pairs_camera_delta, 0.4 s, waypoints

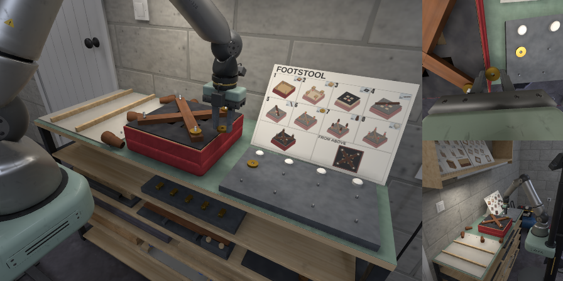R 34 -42 701, -2 86 51, 87 27 -42, 33. Base. Camera 457, 2 -86 -51

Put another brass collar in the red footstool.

position x=-132 y=-60 z=+29 rotation rx=-0.1 ry=-0.2 rz=+0.2 grip=-10
